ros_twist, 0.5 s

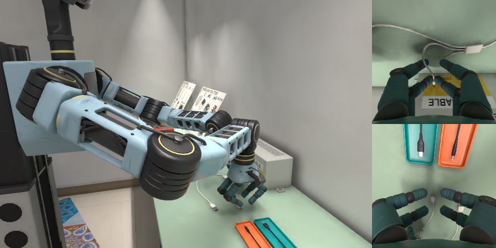R 516 -185 25, 0 0 -100, -99 -12 0, 20, tips 19 -18 109, 19 18 109, -19 18 109, -19 -18 109. L 584 -53 36, 41 -1 -91, 2 100 0, 19, tips 19 18 131, 19 -18 131, -19 -8 129, -19 8 129. Base. Camera 230 -763 430, 21 95 -25, 97 -22 -3

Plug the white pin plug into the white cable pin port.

right_twist: {linear: {x: 0.000, y: 0.000, z: 0.000}, angular: {x: 0.00, y: 0.00, z: 0.00}}
right_gripper: {position: 0.020}
right_thumb: {thumb_x: 0.000, thumb_y: 0.000, thumb_z: 0.000}
right_index: {index_x: 0.000, index_y: 0.000, index_z: 0.000}
right_middle: {middle_x: 0.000, middle_y: 0.000, middle_z: 0.000}
right_ring: {ring_x: 0.000, ring_y: 0.000, ring_z: 0.000}
left_twist: {linear: {x: 0.009, y: 0.001, z: -0.001}, angular: {x: 0.00, y: 0.01, z: 0.01}}
left_gripper: {position: 0.020}
left_thumb: {thumb_x: 0.000, thumb_y: 0.000, thumb_z: 0.000}
left_index: {index_x: 0.000, index_y: 0.000, index_z: 0.000}
left_middle: {middle_x: 0.000, middle_y: 0.000, middle_z: 0.000}
left_ring: {ring_x: 0.000, ring_y: 0.000, ring_z: 0.000}
cmd_vel: {linear: {x: 0.000, y: 0.000}, angular: {z: 0.000}}
